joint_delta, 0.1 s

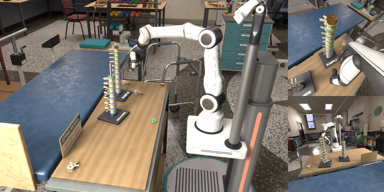R joints 28 3 98 -15 62 27, 592 -223 225, 16 40 -90, 43 -85 -30, 25, tips 23 34 155, 23 99 157, 9 62 105, -14 57 94, -30 55 84. Torso joints 357. Base. Camera 231 1328 903, 15 -87 -48, -99 -17 0

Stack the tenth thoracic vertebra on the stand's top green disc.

R531544480456454611499t500500500i500500500m500500500r500500500l500500500 B500500500
